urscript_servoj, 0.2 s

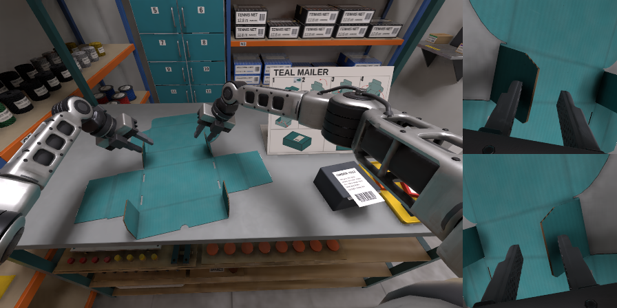R joints 76 18 -88 52 99 -51 31, 634 -57 83, 27 47 -84, -2 -87 -50, 40. L joints 58 17 -35 49 63 -76 15, 637 141 83, 25 -48 -84, -1 -87 50, 40. Torso joints 474. Base. Head -15 45. Camera 119 -21 499, 68 -18 -71, -26 -97 0
servoj([1.3334, 0.3199, -1.5342, 0.9005, 1.7309, -0.8986, 0.5495]) # right
rq_move(162) # right
servoj([1.0086, 0.2897, -0.6096, 0.8610, 1.0997, -1.3255, 0.2634]) # left
rq_move(162) # left
set_torso([0.474])
set_base([0.000, 0.000, 0.0000])
set_head([-0.2602, 0.7840])

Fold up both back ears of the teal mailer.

servoj([1.3073, 0.2365, -1.5342, 0.8303, 1.7084, -0.8722, 0.5606]) # right
rq_move(163) # right
servoj([0.9960, 0.2346, -0.6261, 0.8343, 1.0709, -1.2800, 0.2826]) # left
set_base([0.000, 0.000, 0.0003])
